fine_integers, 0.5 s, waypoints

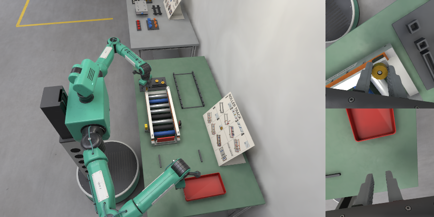R 489 -478 192, 0 0 -100, -2 -100 0, 22. L 420 317 104, 0 0 -100, 69 73 0, 27. Base. Camera 312 -827 1350, 13 59 -80, 98 -18 3
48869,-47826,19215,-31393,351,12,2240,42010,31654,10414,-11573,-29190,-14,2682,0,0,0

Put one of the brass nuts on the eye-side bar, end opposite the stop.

48907,-47841,19187,-31381,351,16,2240,41970,31636,10445,-11563,-29188,-8,4182,0,-7,0
